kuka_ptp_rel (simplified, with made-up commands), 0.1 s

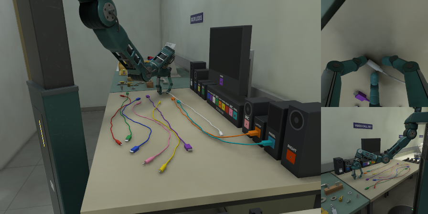R joints -20 38 74 34 -89 127, 554 240 867, 0 0 -100, -17 -98 0, 36, tips 0 -28 153, 23 13 153, -23 13 153. Torso joints 645. Base. Camera -306 -849 1210, 58 75 -30, 79 -62 -3

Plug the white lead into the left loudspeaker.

GRIP(27.9)
SET_index({index_x -0.9, index_y -0.5, index_z 0.4})
SET_middle({middle_x 0.9, middle_y -0.5, middle_z 0.4})
